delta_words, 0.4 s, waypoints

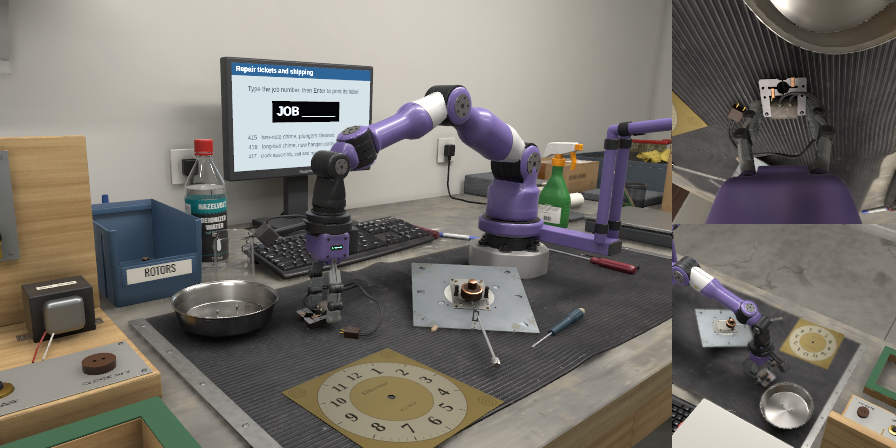R -13 295 750, -3 100 -1, -43 0 90, 50. Camera 315, 0 22 98, 100 -1 0

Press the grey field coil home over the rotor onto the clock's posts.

R right 5 up 68 away 3 ccw 1 close 9
